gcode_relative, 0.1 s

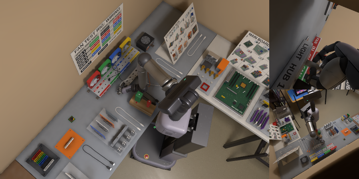R 448 -229 833, 74 -43 -52, 53 85 6, 3, tips 11 30 88, 15 55 92, 5 37 53, -8 37 47. Base. Camera 221 376 2443, 7 -36 -93, -95 -30 5

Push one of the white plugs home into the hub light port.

G91 G1 X-0.4 Y0.4 Z2.0 A1.6 B3.2 C0.3 S11.3
M100 (thumb) 2.0 -1.4 0.1
M100 (index) 0.8 -3.0 0.1
M100 (ring) 0.0 -1.3 0.4
